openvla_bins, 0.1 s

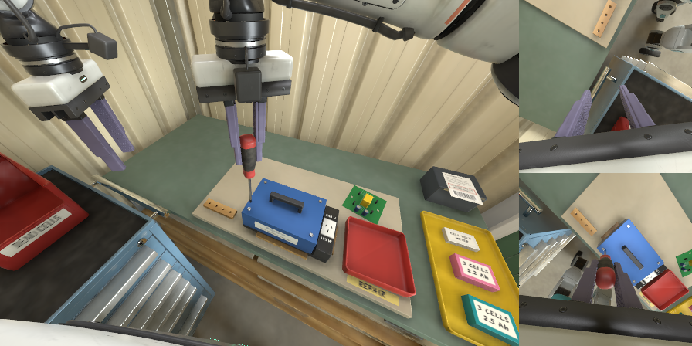R -23 -36 342, 0 71 71, 97 -17 17, 29. L -301 -38 378, 1 70 71, 21 70 -69, 54. Base. Head 8 45. Camera 497, 0 -71 -71

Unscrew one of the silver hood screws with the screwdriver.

129 126 129 128 151 151 0 128 128 128 128 128 128 107 128 128 128 128 128
